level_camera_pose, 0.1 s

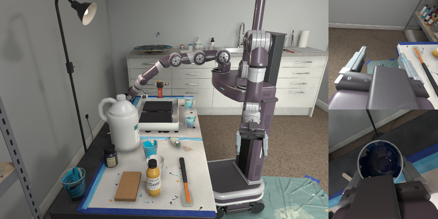R -291 615 1559, -56 80 19, 32 1 95, 86. L 324 498 699, -25 47 -85, -96 0 28, 86. Base. Camera 648, -1 41 91, 100 2 0
R427654640444580519532501595086 L581625425475547415404500528086 B500500500

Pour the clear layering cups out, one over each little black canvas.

R427653640
